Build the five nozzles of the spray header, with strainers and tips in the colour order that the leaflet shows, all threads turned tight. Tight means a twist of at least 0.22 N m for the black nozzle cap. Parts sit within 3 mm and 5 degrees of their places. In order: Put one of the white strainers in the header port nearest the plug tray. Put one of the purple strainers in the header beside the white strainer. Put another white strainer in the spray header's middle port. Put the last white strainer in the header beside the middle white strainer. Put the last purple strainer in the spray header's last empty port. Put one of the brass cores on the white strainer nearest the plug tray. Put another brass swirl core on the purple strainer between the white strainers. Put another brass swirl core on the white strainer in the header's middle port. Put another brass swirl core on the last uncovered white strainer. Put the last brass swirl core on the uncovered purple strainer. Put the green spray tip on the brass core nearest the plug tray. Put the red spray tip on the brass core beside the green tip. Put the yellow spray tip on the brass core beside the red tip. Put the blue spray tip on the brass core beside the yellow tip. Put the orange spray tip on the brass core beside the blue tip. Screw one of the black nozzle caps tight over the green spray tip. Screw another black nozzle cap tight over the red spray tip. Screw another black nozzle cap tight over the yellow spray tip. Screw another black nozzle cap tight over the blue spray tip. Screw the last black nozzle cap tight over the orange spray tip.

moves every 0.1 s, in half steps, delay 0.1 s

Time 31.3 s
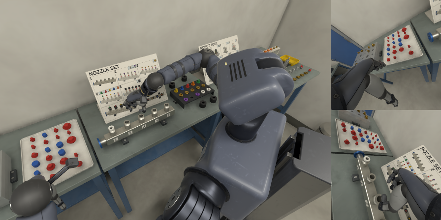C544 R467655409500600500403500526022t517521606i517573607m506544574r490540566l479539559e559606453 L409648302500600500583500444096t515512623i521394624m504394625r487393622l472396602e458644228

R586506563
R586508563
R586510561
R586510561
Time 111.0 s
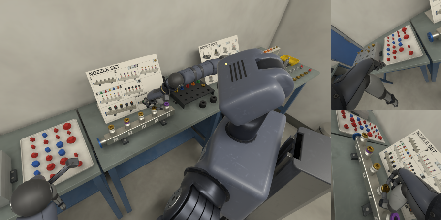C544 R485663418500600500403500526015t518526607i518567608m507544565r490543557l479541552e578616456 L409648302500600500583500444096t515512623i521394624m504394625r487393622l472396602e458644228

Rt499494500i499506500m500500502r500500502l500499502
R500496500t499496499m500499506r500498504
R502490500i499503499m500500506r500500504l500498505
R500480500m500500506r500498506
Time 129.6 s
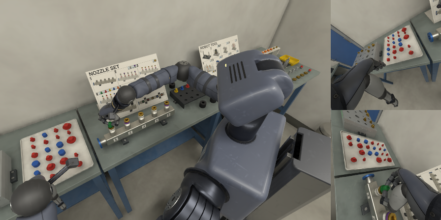C544 R435658385500600500403500524004t518532607i518558609m506544565r490542557l478541552e521613433 L409648302500600500583500444096t515512623i521394624m504394625r487393622l472396602e458644228

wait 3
R500500500
R498502502
R498506502
R500510500t499501498
R502510500
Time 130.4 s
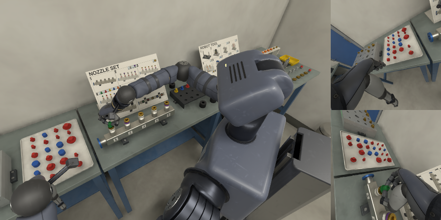C544 R435658385500600500403500524004t518532607i518558609m506544565r490542557l478541552e521613433 L409648302500600500583500444096t515512623i521394624m504394625r487393622l472396602e458644228

R502510500
R500506500
hold
hold
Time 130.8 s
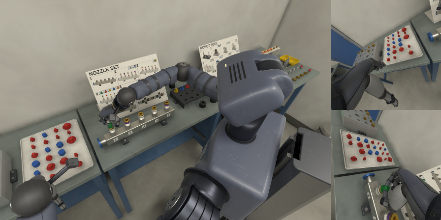C544 R435660385500600500403500524005t517532606i518558609m506544565r490542557l478541552e521614433 L409648302500600500583500444096t515512623i521394624m504394625r487393622l472396602e458644228

hold
R500500500500502500500t500501500i501497499
Rt501500500i500499500
R502500500500502500500t500498500i500502500
Rt500496501i500503500
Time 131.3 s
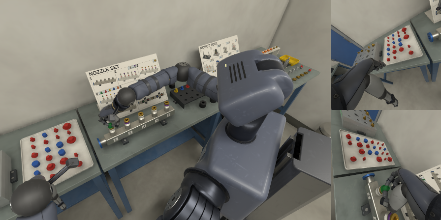C544 R435660385500600500403500525006t518531607i518559609m506544565r490542557l478541552e521614433 L409648302500600500583500444096t515512623i521394624m504394625r487393622l472396602e458644228

Rt499496500i499504499
Rt499494500i499509499m500500502r500500502l500500501
R500492500t500498499i499507499m500499505r500498503l501498503
R500484500t501500500m500500506r500499506l500499503
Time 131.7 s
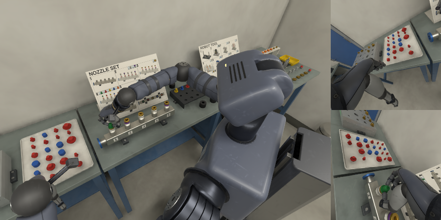C544 R435659385500600500403500526016t517525606i517567608m506544567r490541559l478541553e521614433 L409648302500600500583500444096t515512623i521394624m504394625r487393622l472396602e458644228

R500472500i500501500m500500506l501498504
R502464502t500501500m500500505r500500504l501498503
R517462515i500499500l501498503e516472513
R535468535r500500502l500500502
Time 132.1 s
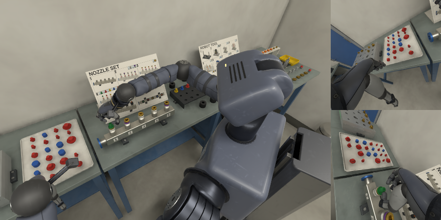C544 R436653386500600500403500526014t517527606i517568608m506544573r490540564l479538557e522610434 L409648302500600500583500444096t515512623i521394624m504394625r487393622l472396602e458644228

R554476556m500500501l500501502
R570484572500500498500
R577492580r500500501
R577496578e596502553
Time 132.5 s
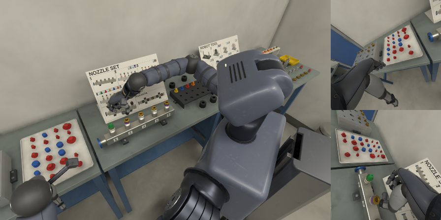C544 R450649401500600500403500526014t517527606i517567608m506543574r490540566l479539559e537609445 L409648302500600500583500444096t515512623i521394624m504394625r487393622l472396602e458644228

R577498578e597502545
R577500578e601506539
R577504578e603508531
R577504578e609506525
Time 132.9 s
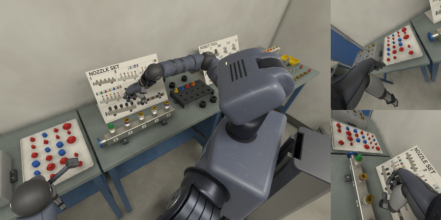C544 R464649415500600500403500526014t517527606i517567608m506543574r490540566l479539559e553610452 L409648302500600500583500444096t515512623i521394624m504394625r487393622l472396602e458644228

R577506578e609506517
R577504578
R577506578
R577508578
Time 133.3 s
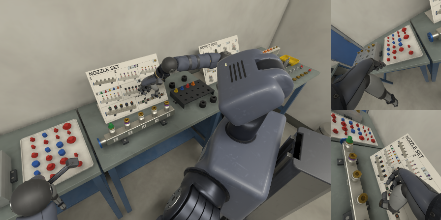C544 R482650434500600500403500526014t517527606i517567608m506543574r490540566l479539559e581612456 L409648302500600500583500444096t515512623i521394624m504394625r487393622l472396602e458644228

R577510578
R577512578
R577514578500498500500
R575514578
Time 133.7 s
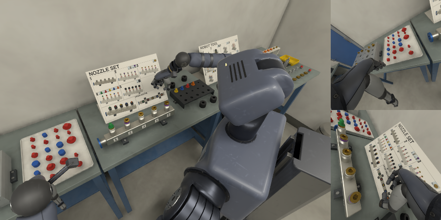C544 R498653451500600500403500525014t517527606i517567608m506543574r490540566l479539559e602614452 L409648302500600500583500444096t515512623i521394624m504394625r487393622l472396602e458644228

R575516578
R575516578
R577520578
R576522576
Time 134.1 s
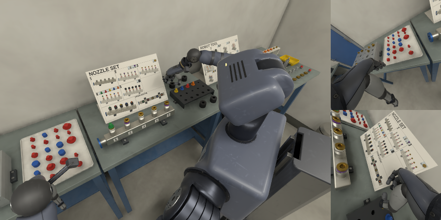C544 R514656467500600500403500525014t517527606i517567608m506543574r490540566l479539559e616614446 L409648302500600500583500444096t515512623i521394624m504394625r487393622l472396602e458644228

R574526576
R572528576
R572536574
R568544568
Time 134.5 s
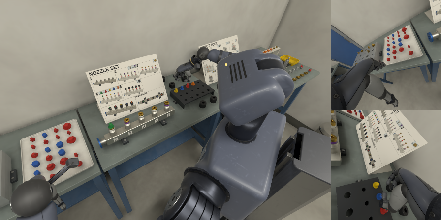C544 R530663484500600500403500525014t517527606i517567608m506543574r490540566l479539559e623613442 L409648302500600500583500444096t515512623i521394624m504394625r487393622l472396602e458644228

R554552554
R535556537
R519550519
R506542506
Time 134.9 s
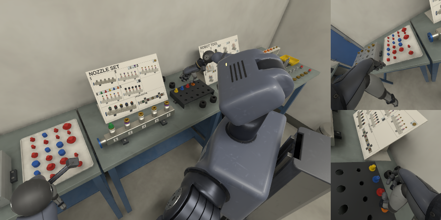C544 R538674492500600500403500525014t517527606i517567608m506543574r490540566l479539559e624613441 L409648302500600500583500444096t515512623i521394624m504394625r487393622l472396602e458644228

R500530500
R498522498
R500516498
R500512498
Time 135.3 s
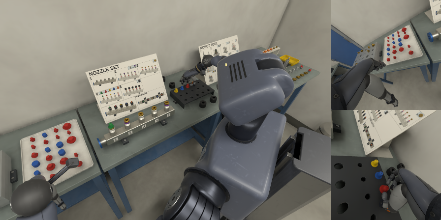C544 R538679492500600500403500525014t517527606i517567608m506543574r490540566l479539559e624614442 L409648302500600500583500444096t515512623i521394624m504394625r487393622l472396602e458644228

hold
hold
R500500500
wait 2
Rt500505500i500495500
R500500500500502500500
Ri501495500
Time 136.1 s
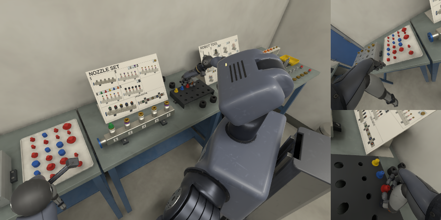C544 R538680492500600500403500525011t517529606i517565608m506543574r490540566l479539559e623614442 L409648302500600500583500444096t515512623i521394624m504394625r487393622l472396602e458644228

Ri501495500
Ri501495500
Rt500502500i500495500
Rt501499499i500499499
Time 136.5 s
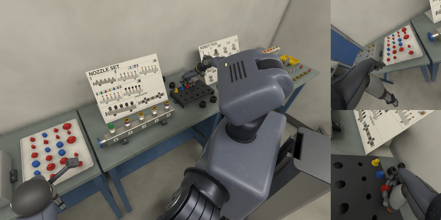C544 R538680492500600500403500526006t517531607i518560608m506543574r490540566l479539559e624614442 L409648302500600500583500444096t515512623i521394624m504394625r487393622l472396602e458644228

Rt501502498i500498498m500500497r500500498l500500498
Rr500500497
R500498500t500504499i500496499m500500497l501500497
R500494500i501496499m500500497r500500497
